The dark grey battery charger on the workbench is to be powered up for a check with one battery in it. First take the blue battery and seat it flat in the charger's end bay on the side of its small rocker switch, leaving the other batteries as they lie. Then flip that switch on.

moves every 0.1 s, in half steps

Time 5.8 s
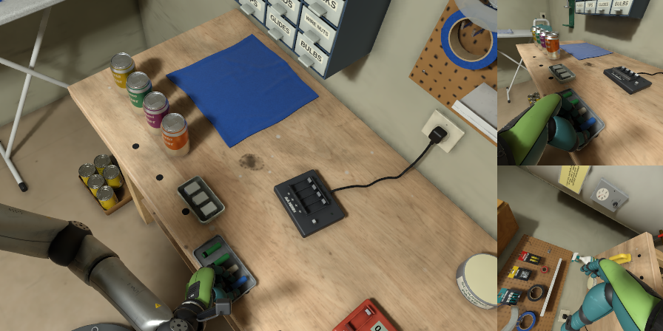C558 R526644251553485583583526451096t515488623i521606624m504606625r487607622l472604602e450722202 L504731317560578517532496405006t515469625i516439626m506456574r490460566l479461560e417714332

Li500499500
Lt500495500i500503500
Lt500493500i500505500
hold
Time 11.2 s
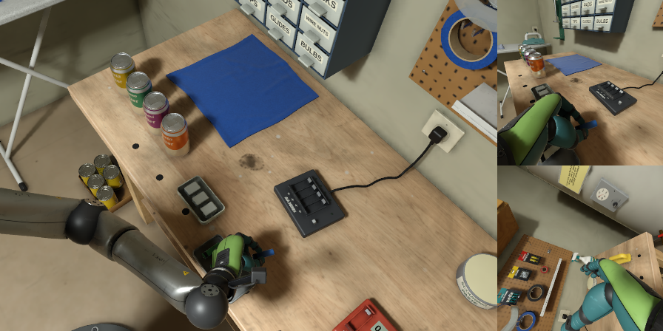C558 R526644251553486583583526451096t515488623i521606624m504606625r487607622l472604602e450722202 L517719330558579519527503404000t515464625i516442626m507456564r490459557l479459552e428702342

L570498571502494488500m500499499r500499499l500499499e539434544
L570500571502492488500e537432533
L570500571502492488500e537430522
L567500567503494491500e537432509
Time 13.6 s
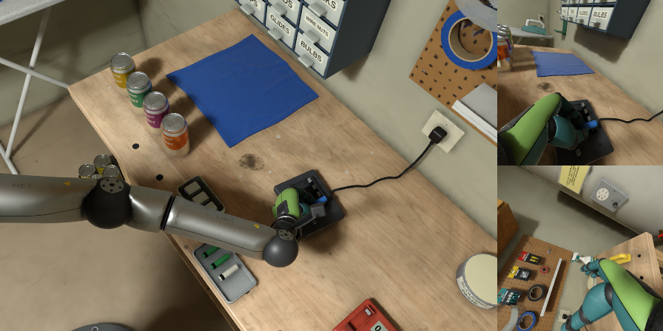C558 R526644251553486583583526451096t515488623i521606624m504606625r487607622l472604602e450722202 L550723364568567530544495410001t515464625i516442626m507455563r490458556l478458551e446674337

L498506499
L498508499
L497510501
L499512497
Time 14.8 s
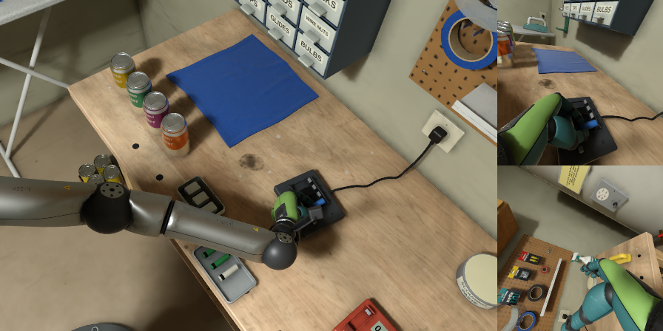C558 R526644251553485583583526451096t515488623i521606624m504606625r487607622l472604602e450722202 L549726363568567530545495411003t515466625i516441626m507455563r490458556l478458551e446675335

Lt500502500i499498500
Lt500504500i499496500m500500502r500500501l500501501
Lr500502503
Lt500502500m500501507r500501506l501502505
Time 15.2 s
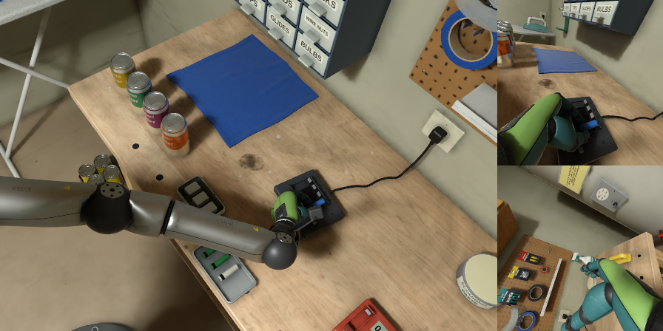C558 R526644251553485583583526451096t515488623i521606624m504606625r487607622l472604602e450722202 L549726364568567530545495411009t515470625i515437626m507455564r490459557l478459552e446675335

Lm500503506l501501504
Lm499501507r500500503l501502504
L500494500m499500505r500500502l500501504
L501488503t500499500r500500502
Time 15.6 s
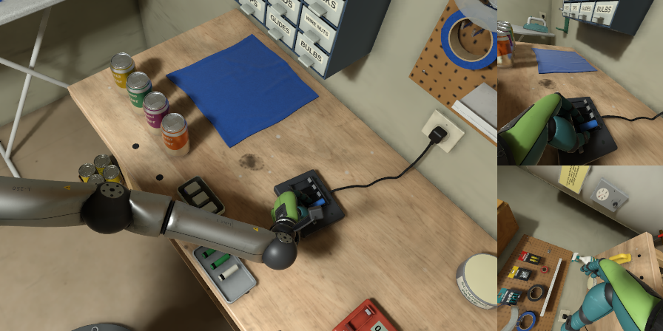C558 R526644251553486583583526451096t515488623i521606624m504606625r487607622l472604602e450722202 L549726363568567530545495411009t515470625i515436626m506457571r490460562l479461556e446675335

L503488503499502502500i500501499m500500502r500500502
L503490503500506506500r500500502
L505492504501510509500m500500501r500500502
L509492505501514509500
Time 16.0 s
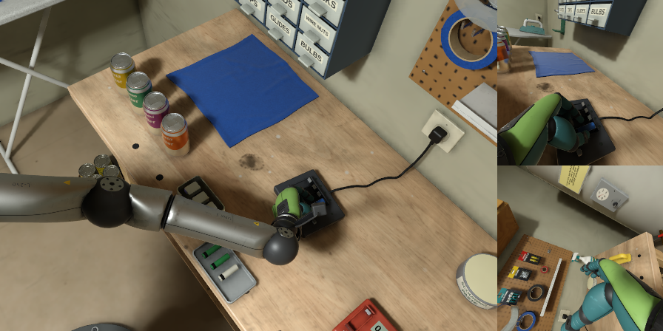C558 R526644251553485583583526451096t515488623i521606624m504606625r487607622l472604602e450722202 L550723364567569527541496409007t515469625i515437625m506457574r490460565l478461559e446674338

L511492506500514511500
L509492505502512511500
L508494503502510507500
L505496504500508504500
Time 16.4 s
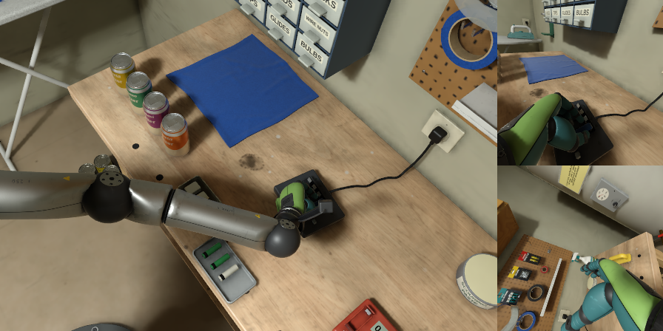C558 R526644251553486583583526451096t515488623i521606624m504606625r487607622l472604602e450722202 L552722365564573522533500406008t515469625i515437625m506457574r490460566l478461559e446672339

hold
hold
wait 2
Lt500496499i500501500
L500500500499502502500t499494500i500504501
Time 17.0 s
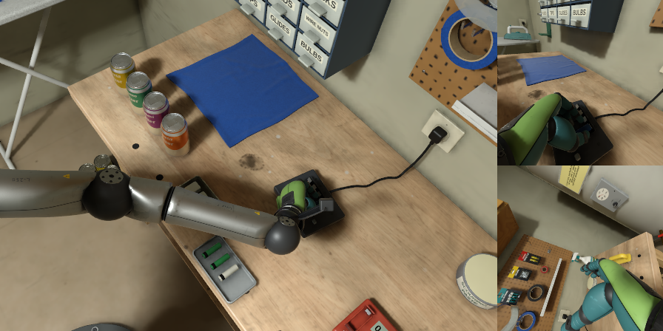C558 R526644251553486583583526451096t515488623i521606624m504606625r487607622l472604602e450722202 L552722365564574520531500405007t515469625i515437625m506457574r490460566l478461559e446672340

hold
L500500500499502502500t500497500i501505500
L502500501t501496499i501505499
L501500503499502502500t500499500i500502500
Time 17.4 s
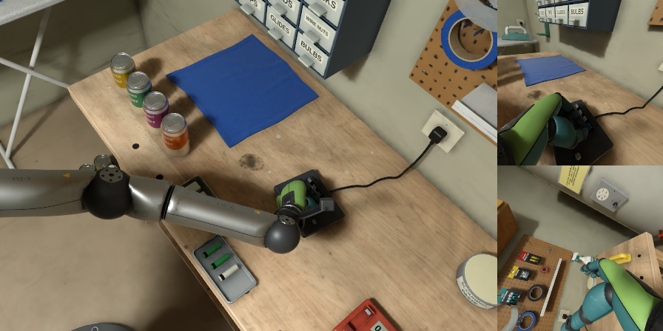C558 R526644251553485583583526451096t515488623i521606624m504606625r487607622l472604602e450722202 L552722365563575519529500404000t515463624i516443626m506457574r490460566l478461559e446672341

hold
L500500500501502503500
hold
L500500500500502500500
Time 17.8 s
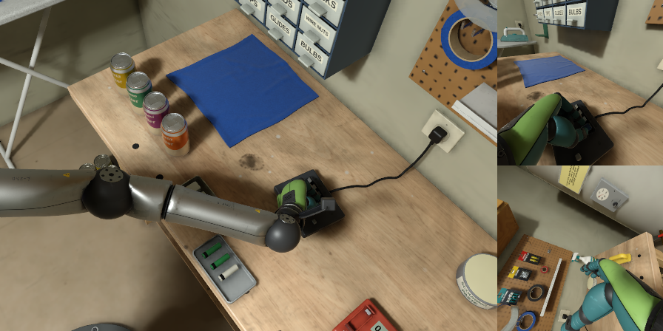C558 R526644251553485583583526451096t515488623i521606624m504606625r487607622l472604602e450722202 L552722365562576518528501404000t515463625i516443626m506457574r490460566l478461559e446672341

L500500500499502502500
L499500502499502502500
Le502490505
L501500503499502502500
